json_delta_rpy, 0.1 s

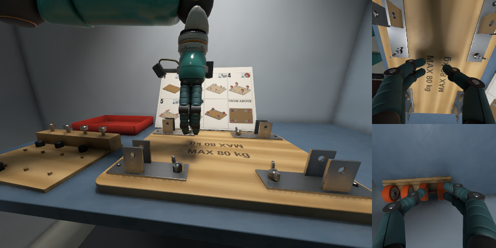R 543 -497 122, 0 -17 -99, 100 -2 0, 35, tips 0 -27 146, 12 25 147, -12 26 147. L 471 35 83, 0 1 -100, 100 1 0, 34, tips 0 26 146, 12 -25 147, -12 -25 147. Base. Camera 190 12 156, 96 12 -25, 13 -99 0

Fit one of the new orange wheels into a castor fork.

{"right": {"position": {"x": 6.6, "y": -14.6, "z": -3.1}, "rotation": {"roll": -0.6, "pitch": 0.2, "yaw": 0.0}, "grip": 0.27}}
